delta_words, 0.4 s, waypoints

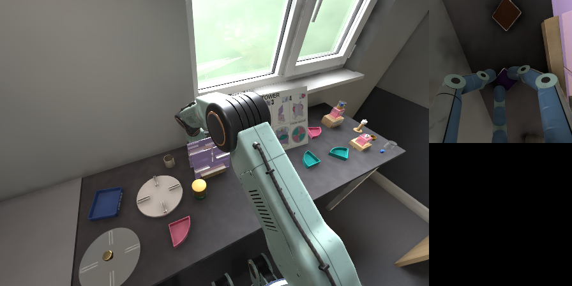R -72 633 607, 12 95 30, -39 32 -86, 22, tips 0 -16 146, 19 9 146, -18 9 147. Base. Camera 669, 0 71 71, 100 0 0

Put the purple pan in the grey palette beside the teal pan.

R left 42 up 1 near 4 tipaway 0 close 15t500500500i495499499m504499499 B500500500
